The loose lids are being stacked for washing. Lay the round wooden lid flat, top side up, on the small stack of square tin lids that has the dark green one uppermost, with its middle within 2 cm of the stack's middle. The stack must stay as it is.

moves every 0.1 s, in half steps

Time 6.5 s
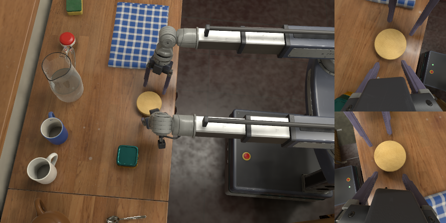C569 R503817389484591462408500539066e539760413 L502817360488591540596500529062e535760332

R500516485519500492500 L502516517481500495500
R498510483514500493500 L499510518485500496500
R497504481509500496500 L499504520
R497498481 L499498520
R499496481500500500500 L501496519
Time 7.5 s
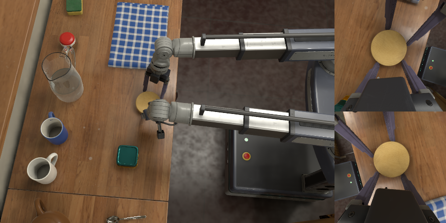C569 R502819385487595471409499541063e535760404 L501819364489595530595501531063e533760342

R500486484484496506500 L502486515516504502500
R501478482477496508500 L503478513523504506500
R500470477472496511500 L501470511529504508500
R497462472468496512500 L500462506533504509500
R497458466468496512500 L498458499535504509500
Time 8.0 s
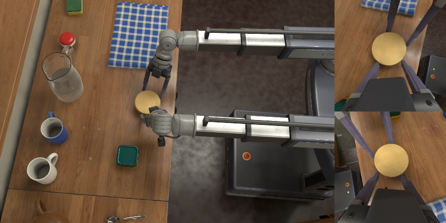C569 R501814383479586454409500541063e539760411 L500814362484586548595500531063e535760333

R494458459470496513500 L496458493533504509500
R493458457472496511500 L495460488529504508500
R493464457477496508500 L495466488523504506500
R494470459481496508500 L496472493519504505500
R496480468 L498480501
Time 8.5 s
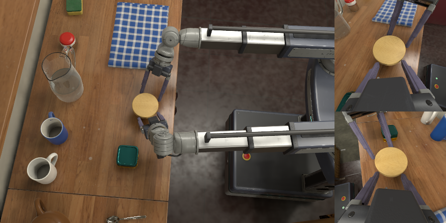C569 R499807376472575440409499541063e541760414 L498807356480575563595500531063e536760319

R500488477493496502500
hold
L504492516
hold
R499492473 L501492504
R491492454 L494492484
R483492429496494499500 L486492459504502501500
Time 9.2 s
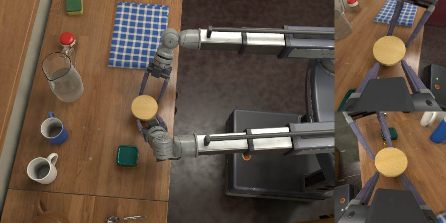C569 R498807373472574439409499541063e541760411 L497807353479574563595500531063e535760315

R475492407 L479492439
R472492393496492499500 L474494425502502501500
R469492389 L473494421502502501500
R469492389498492501500 L474492419502500501500
R469492389498492501500 L474492419
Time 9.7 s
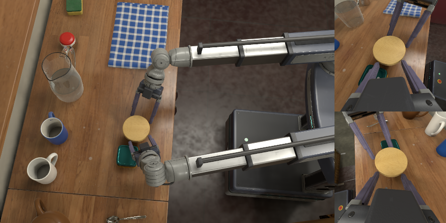C569 R490807351474575439408500538063e532760393 L490807331478575563594500534063e529760297

R472492395 L474494425502502501500
R475496407496494499500 L477496436502502501500
R481498423499494498500 L484498452500502500500
R488502437502494499500 L488502468496502499500
R493504455505494497500 L494504484495504497500
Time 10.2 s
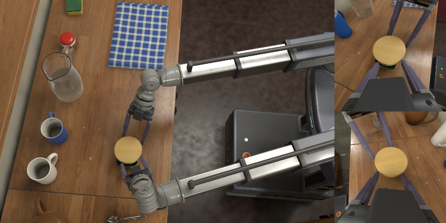C569 R484808333476576440407500536063e524760376 L484808312477576561593500536063e523760282

R498504468505496497500 L499506498493504496500
R500504477505496497500 L500506506492504498500
R503504482505496497500 L503504513494504498500
R504502485503496497500 L502500515497504497500
hold
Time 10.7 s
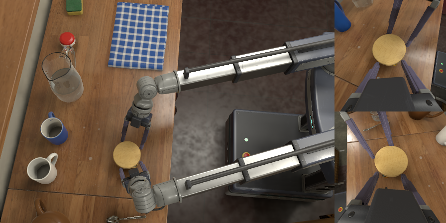C569 R483811330479581445407500536063e521760371 L483811310479581555593500536063e521760283

R504494486
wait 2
R503496497498496499516 L502496507502504501517
R502496509 L501496496
R501492519496496501500 L502492484504504501500
R501484527491498504500 L503486474510502503500
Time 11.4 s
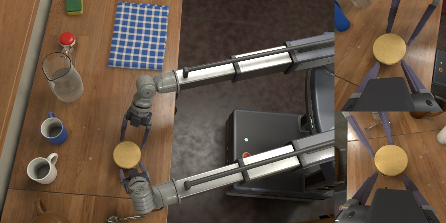C569 R483811332480581445406500535076e521760373 L483811308479581555594500534062e520760281

R509472529484500506500 L509474473517500507500
R518462527477500508500 L517462474523500508500
R526454526473500509500 L526454478527500509500
R532452521473500509500 L530454481527500509500
R529460516477500508500 L528460487521500508500
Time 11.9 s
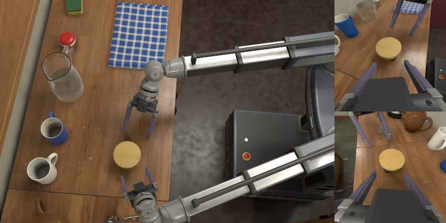C569 R488802338475567430406500535079e529760386 L488802302475567570594500535080e527760268

R522468510484500506500 L523468492515502506500
R513482507491500504500 L514482495509500504500
R505492503 L506492500504500501500
L501496502
hold
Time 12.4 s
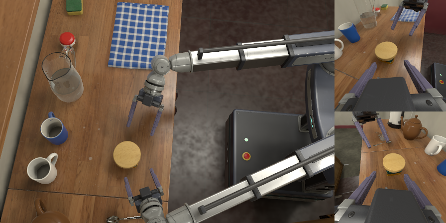C569 R491798340473561426406500535079e533760390 L491799300473561574594500534080e531760264

hold
hold
hold
L501498502
hold
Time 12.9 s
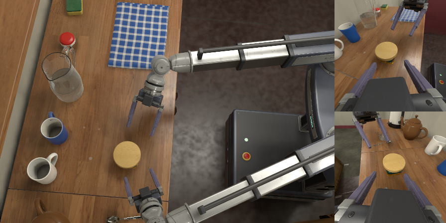C569 R491798339473561426406500535079e533760390 L491799301473561574594500534080e530760264

hold
hold
hold
hold
hold
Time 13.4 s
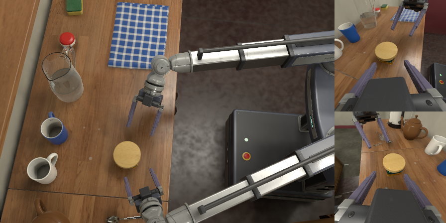C569 R491798339473561426406500535079e533760390 L491799301473561574594500534080e530760264

done
